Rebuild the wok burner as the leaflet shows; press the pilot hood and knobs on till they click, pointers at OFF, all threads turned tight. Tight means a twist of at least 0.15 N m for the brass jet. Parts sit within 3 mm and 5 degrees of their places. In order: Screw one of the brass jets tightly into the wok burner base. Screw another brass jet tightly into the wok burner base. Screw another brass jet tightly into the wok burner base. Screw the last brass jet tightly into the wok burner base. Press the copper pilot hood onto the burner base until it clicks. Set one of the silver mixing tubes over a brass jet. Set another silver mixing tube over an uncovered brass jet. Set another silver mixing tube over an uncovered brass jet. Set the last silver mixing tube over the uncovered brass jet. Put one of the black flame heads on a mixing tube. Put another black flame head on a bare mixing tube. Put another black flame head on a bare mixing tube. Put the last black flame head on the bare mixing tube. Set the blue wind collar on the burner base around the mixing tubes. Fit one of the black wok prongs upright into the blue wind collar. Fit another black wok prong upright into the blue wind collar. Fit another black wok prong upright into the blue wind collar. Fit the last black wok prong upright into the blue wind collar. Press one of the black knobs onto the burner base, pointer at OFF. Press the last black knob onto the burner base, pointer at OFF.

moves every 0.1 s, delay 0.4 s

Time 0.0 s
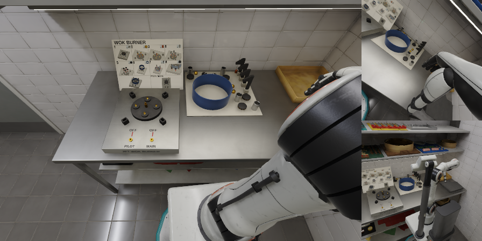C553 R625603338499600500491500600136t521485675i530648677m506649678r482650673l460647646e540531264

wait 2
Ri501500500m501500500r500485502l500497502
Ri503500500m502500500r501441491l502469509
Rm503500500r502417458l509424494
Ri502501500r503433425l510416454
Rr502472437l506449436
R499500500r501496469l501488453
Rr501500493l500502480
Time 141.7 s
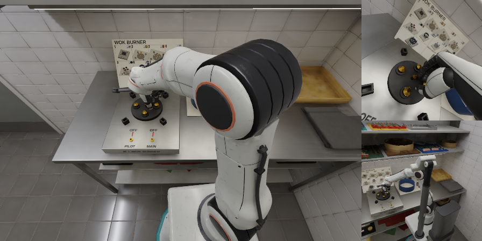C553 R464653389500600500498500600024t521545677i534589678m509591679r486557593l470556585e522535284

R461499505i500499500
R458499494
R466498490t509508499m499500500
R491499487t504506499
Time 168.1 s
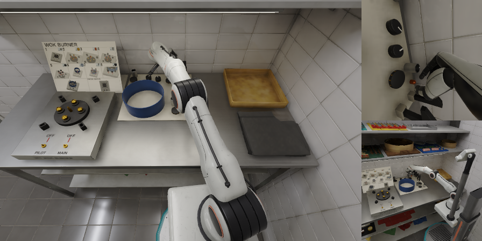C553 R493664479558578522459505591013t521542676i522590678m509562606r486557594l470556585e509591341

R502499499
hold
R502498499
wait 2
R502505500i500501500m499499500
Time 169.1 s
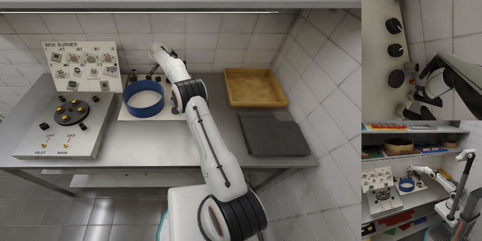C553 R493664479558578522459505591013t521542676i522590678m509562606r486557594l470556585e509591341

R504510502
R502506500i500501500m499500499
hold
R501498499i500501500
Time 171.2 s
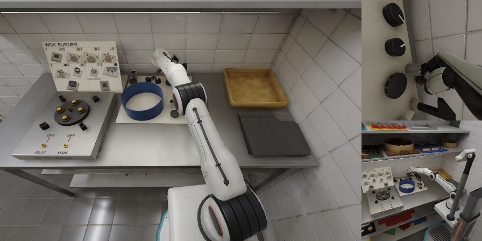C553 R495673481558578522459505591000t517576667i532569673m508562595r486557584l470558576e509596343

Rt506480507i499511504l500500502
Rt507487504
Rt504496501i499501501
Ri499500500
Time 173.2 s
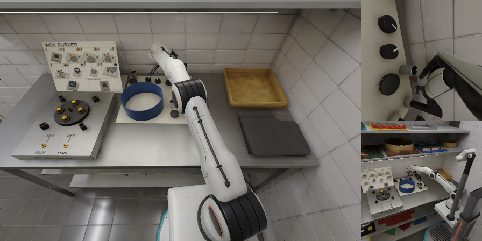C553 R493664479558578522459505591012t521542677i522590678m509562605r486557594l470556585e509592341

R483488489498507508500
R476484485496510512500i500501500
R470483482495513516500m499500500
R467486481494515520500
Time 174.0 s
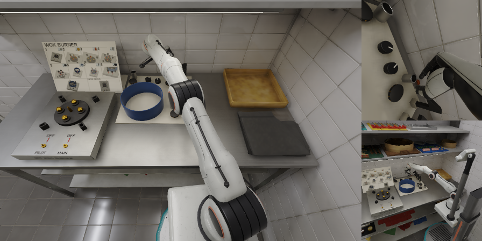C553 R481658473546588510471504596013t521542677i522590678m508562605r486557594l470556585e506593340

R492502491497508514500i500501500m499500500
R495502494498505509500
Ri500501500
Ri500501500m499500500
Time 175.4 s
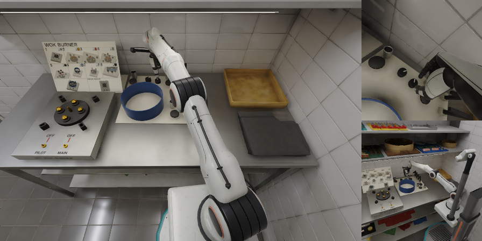C553 R463659463500600491498509600013t521542677i526591679m506562605r486557594l470556585e508588339

Rt500498500i502504501m498500500
Rt500486503i502515503m498500513
Rt500467503i505538503m498517546
Rt500455500i508540501m499558566
Rt501463497i508537496m499574553
Rt501475495i504521495m498560521
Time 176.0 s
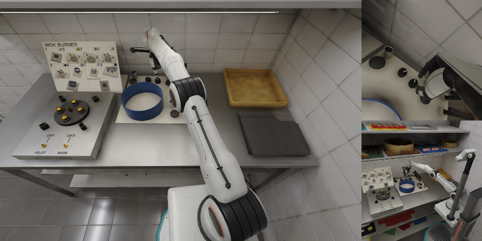C553 R463659463501600491498509600016t521541677i528593679m504562606r486557594l470556585e507588339

Ri500510497m504533502
Rm503515499
Ri499501500
Ri499500500m502502500
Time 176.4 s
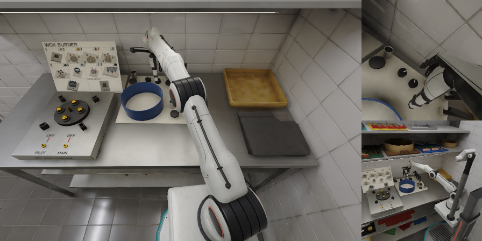C553 R463659463501600491498509600121t521492678i537643679m503627679r486557594l470556585e507588339

hold
Ri499501499
Rm501500500
hold
Ri499505498
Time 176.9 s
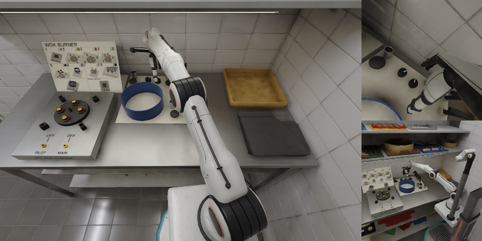C553 R463659463501600491498509600136t522484675i536647677m507649678r486557594l470556585e507588339

Rm501500500
Ri500506498
hold
hold
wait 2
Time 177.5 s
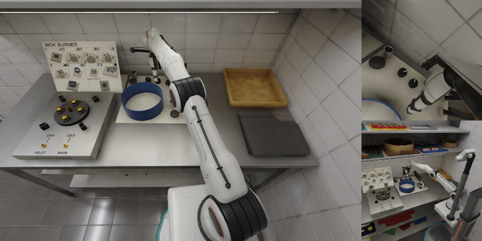C553 R463659463501600491498509600136t522484675i533643679m508649678r486557594l470556585e507588339

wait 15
R501500499t500503501i500502500
R501504500t500506502i500497500m500495500
R500509502500500501500
R500514504m500496500
R500518505t500502501m500501500r500500499
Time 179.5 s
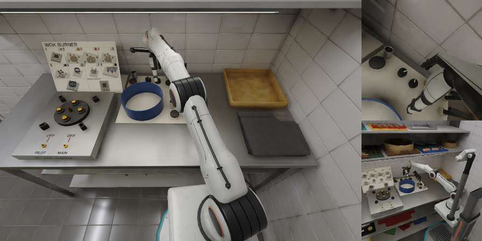C553 R463659463501600491498509600136t522484675i533645678m509649678r486557594l470556585e507588339

R499518504501500500500t500510502i500496501m500497500r500500497l500500498
R500515503t499500500i500499500m500499500r499500500l501500500
R500512501t500507502i500496501m500495500r499500498l500500498
R501510500t500514502i500492501m500491500r500500496l501500496
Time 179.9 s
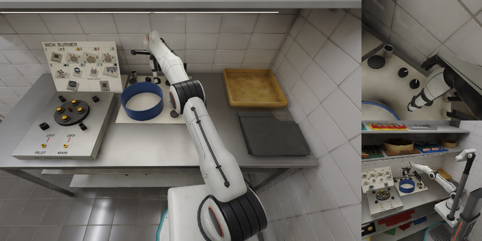C553 R463664464500600491498509600132t522490677i533642678m509644678r486557594l470556585e507592341

R501509499t500496499i500503500m500500499r500500501l500500501
R501507499t500495499i500503499m500501500r500500502l500500502
R501504499t500488497i500506498m500505500r500500503
hold
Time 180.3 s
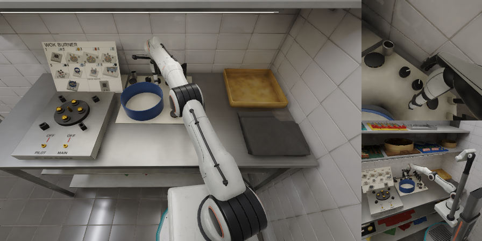C553 R462671466500600491498509600121t521497679i533638679m509641678r486557592l470556583e507598342

Rl501500501
Ri500501500m500502500
Rm500502500
R501500496m500503500
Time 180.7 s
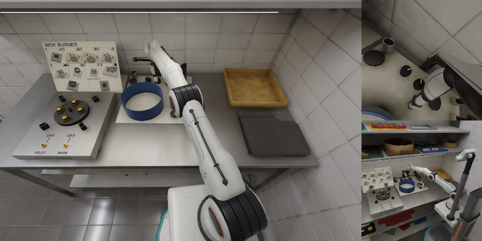C553 R462673466500600492498508600126t521493678i533641678m509640678r486557593l469556584e506598342

R501499493
R501499491
R502499491
R502499490
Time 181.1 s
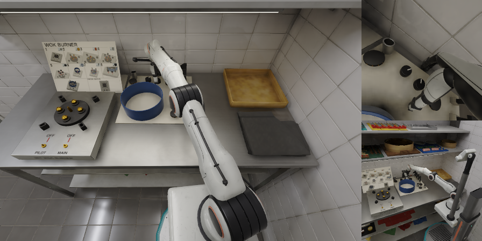C553 R462673466500600492498508600130t521491677i533642678m509641678r486557594l470556585e506598342

R501499490i500497501m500498500
R501499490i500494502
R501501490i500493502m500493501
R501502492i500492502m500493501
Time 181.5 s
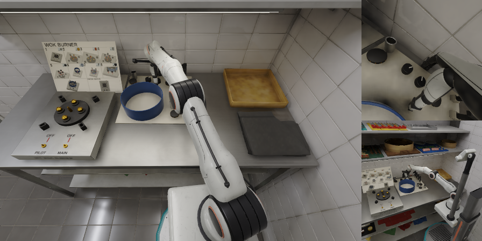C553 R462673463500600492498508600134t521491677i534646677m509646678r486557594l470556585e507592340

Rm500493501
Rm501491501
Rm501490501
R502502496m501489501
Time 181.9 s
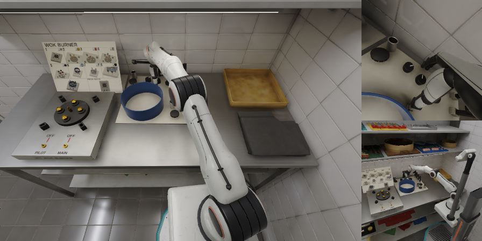C553 R462672460500600493498507600133t521491677i534643678m509647677r486557594l470556585e507586338

R502497497
R501490498m500488501
R501479498m500486501
R501467498i500502500m500493501
R503454499500500501500i500503499m500505500
R505448497500500502500m500507499
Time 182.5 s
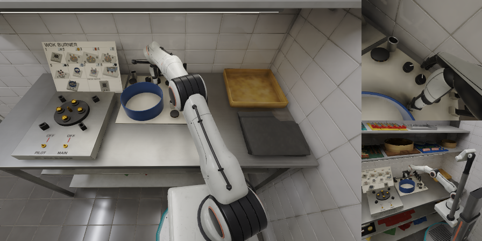C553 R462672460500600493498507600132t521491677i534640679m509647677r486557594l470556585e507585337

R511451492500499505500m500506499
R516463486499497508500
R522475482499497510500
R524483481500497511500
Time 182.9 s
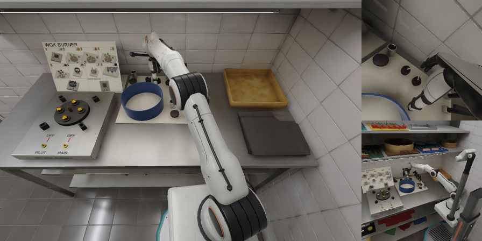C553 R462660460499600492498508600127t521490677i534641679m509637679r486557594l470556585e508582336

R526488479500497512500
R528491477499496514500
R529492477499496515500
R530493478499496514500
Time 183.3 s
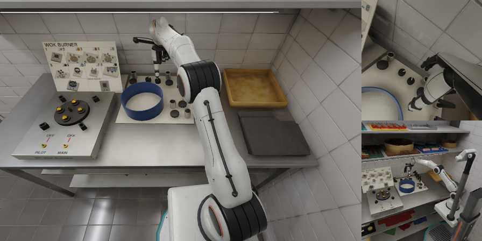C553 R468643455489599492494507600130t521490677i534642678m509642678r486557594l470556585e515567330

R531492478499496514500
R534491479499495514500
R537489483501493514500
R541487486503491513500
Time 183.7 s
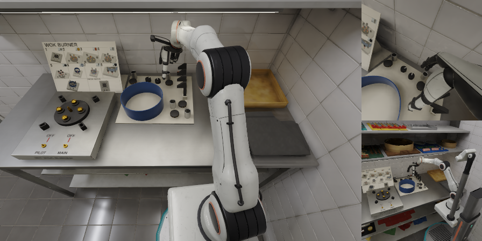C553 R477639446471595492487505599130t521490677i534642678m509642678r486557594l470556585e526554320

R546485492505490512500
R551483498507488511500
R552485506509487509500
R551489512510486505500
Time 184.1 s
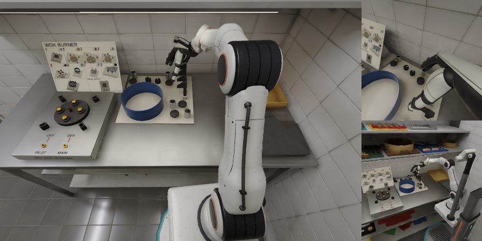C553 R490634437454588490479500598130t521490677i534642678m509642678r486557594l470556585e536548314

R542499516508486498500
R532509519505487492500
R522520523503489485500
R515527524502492480500
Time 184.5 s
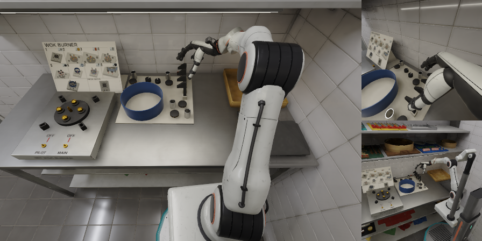C553 R510627437443582492464484592130t521490677i534642678m509642678r486557594l470556585e547551317

R509534524501493476500
R507539523501495476500
R504543517501497482500
R502541509502499490500
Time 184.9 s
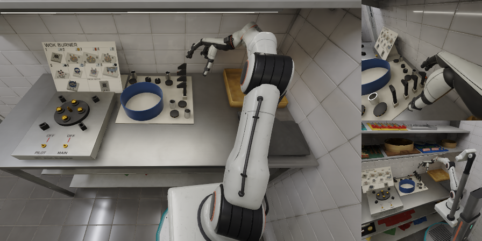C553 R525631445454588489445481581130t521490677i534642678m509642678r486557594l470556585e553564329

R501532503502500495500
R500520500
R500509500
hold
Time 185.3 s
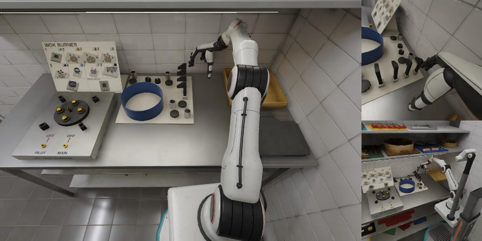C553 R531648454485598486435500576130t521490677i534642678m509642678r486557594l470556585e550578339

R500499499
hold
Rt498491497i496501500m496491500
Rt497480493i498515495m496485500
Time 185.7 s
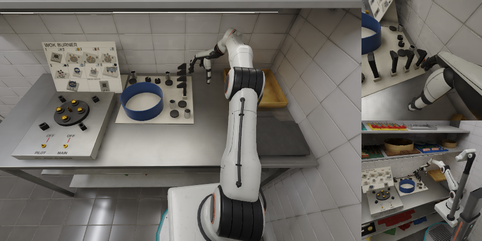C553 R531658456489599487435502576130t521490677i534642678m509642678r486557594l470556585e549580340

Rt497479492i500515495m496488501
Rt498484493i503513495m498485499
Rt499490495i503512495m500485499
Ri502512494m501486498
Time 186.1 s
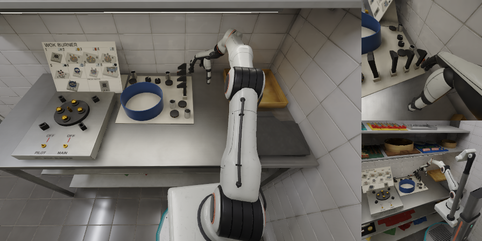C553 R531658456489599488435502576131t521488676i533642678m508640678r486557594l470556585e549580340

Ri501510495m502486497
Ri500509495m501486497
Ri501509494m501486496
Ri501507495m500487495
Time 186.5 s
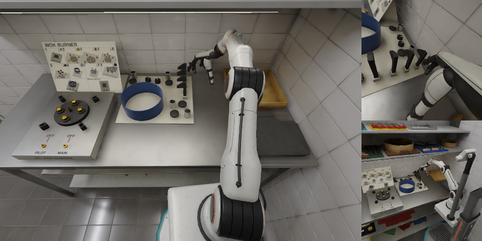C553 R531658456489599488435502576136t518465667i534661671m504619677r486557594l470556585e549580340

Ri501507495m500487495
Ri501510493m500487494
Ri501509493m500488494
Ri500507494m501488493
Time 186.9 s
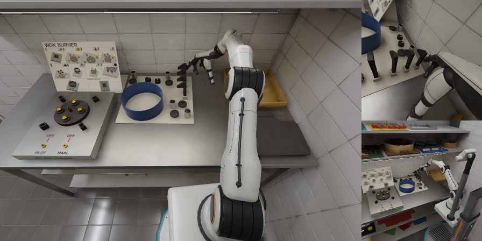C553 R531658456489599488435502576136t518463665i535675664m506600673r486557594l470556585e549580340

Ri500506494m501489493
Ri501508493m500489493
Ri501509492m500490492
R499499499i501508492m500490492
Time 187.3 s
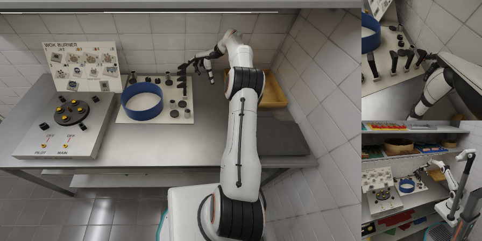C553 R531658456489599488435502576136t518463665i536686656m506583665r486557594l470556585e549580340

Rm500491491
Ri500504495m500491491
Ri500504495m501492491
Rt500501500i499500499m501495494
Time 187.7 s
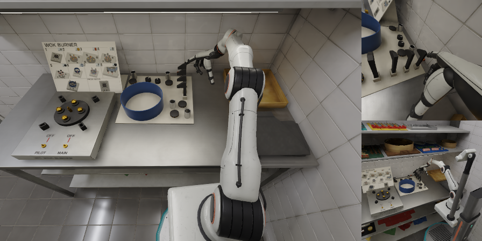C553 R531658456489599488435502576136t518463665i537696646m507568656r486557594l470556585e549580340

Rt501505503i495487513m500497491
Rt502512506i489470526m500500483
Rt503517508i487458530m501504474
Rt503516506i490461522m501506477
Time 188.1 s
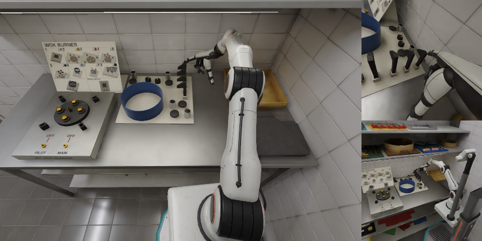C553 R531658456489599488435502576136t518463665i538703639m507556644r486557594l470556585e549580340

Rt502510504
Rm500502495
Rm500502496
Ri500499501
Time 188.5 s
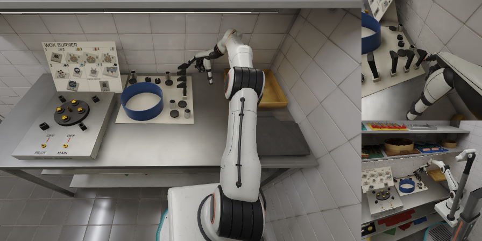C553 R531658456489599488435502576118t519474671i526673665m508555622r486557594l470556585e549580340

Rt499489496
Rt498476489
Rt498477489
hold
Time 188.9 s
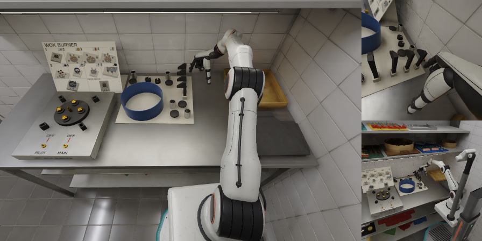C553 R531658456489599488435502576099t521485675i521649676m508560608r486557594l470556585e549580340

hold
hold
hold
hold
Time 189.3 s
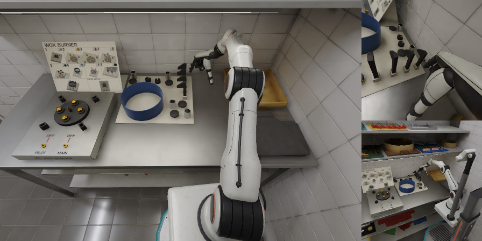C553 R531658456489599488435502576120t519463666i521648676m508561606r486557594l470556585e549580340

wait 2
R500497505502500499500
R499495512505499498500
R494491520509498496500
R486488525512497492500
R469484523514494485500
R453482518515492479500
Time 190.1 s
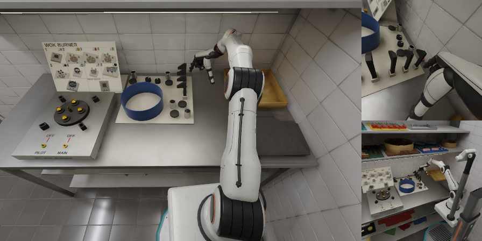C553 R531657458490599490435501576125t519459664i521648676m508561606r486557594l470556585e549580341

R444484510513492476500
R446491504510492475500
R458503505507490476500
R476514507504490479500
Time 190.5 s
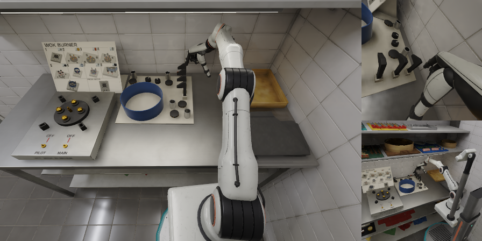C553 R522653469506600507429500571125t519459663i521648676m508561606r486557594l470556585e543582342

R492522508501492483500
R500522507499493487500
R503517505499495491500
R503512503499497494500
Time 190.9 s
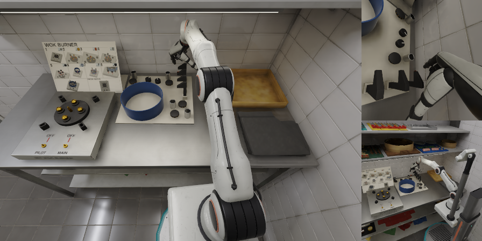C553 R505651473538590521423518562125t519459663i522648676m508561606r486557594l470556585e527579340

R503505501500498497500
hold
hold
hold
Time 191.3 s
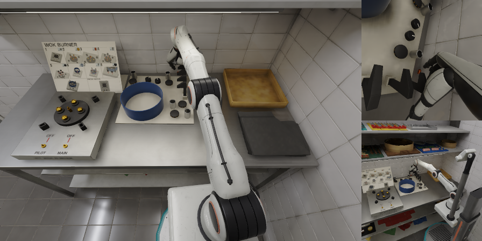C553 R505660476551583524422532554125t519459663i522648676m508561606r486557594l470556585e521593345

hold
hold
hold
hold
hold
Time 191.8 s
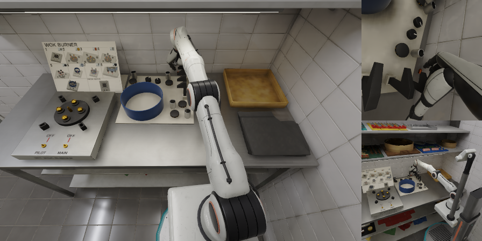C553 R506661477552582525422533553125t519459663i522648676m508561606r486557594l470556585e521596346

R501503499
R502506499
R502509499
R501508500
R500508500
R500507500
R501506499
R501505499
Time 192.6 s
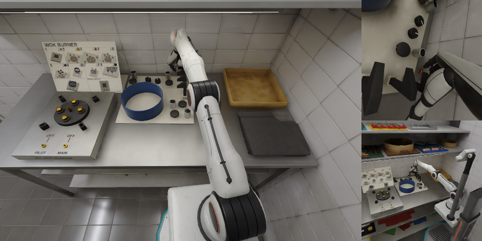C553 R506663477552582524422533553125t519459663i522648676m508561606r486557594l470556585e521597346

hold
hold
hold
R501499499500501500500
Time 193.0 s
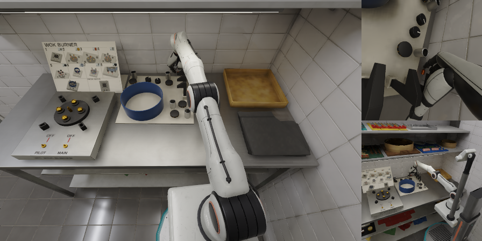C553 R506667477552582524422534553125t519459663i522648676m508561606r486557594l470556585e521599346

hold
hold
R503500498500499502500
R506500498500499504500
